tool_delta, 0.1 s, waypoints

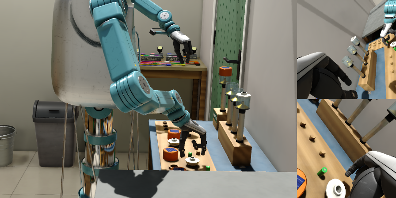R 174 588 1491, 0 100 0, 95 0 33, 42, tips 15 8 125, 15 85 126, 6 44 74. L 167 340 1949, 17 97 -20, -62 26 74, 6, tips 15 -32 124, 16 -62 126, 6 -43 74. Base. Camera 1404, 1 26 97, 100 -3 0

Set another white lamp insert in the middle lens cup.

R500500520500500499492t500505500i500493500m500500500 L500500500500500499501t500500500i500500500m500500500 B500500500
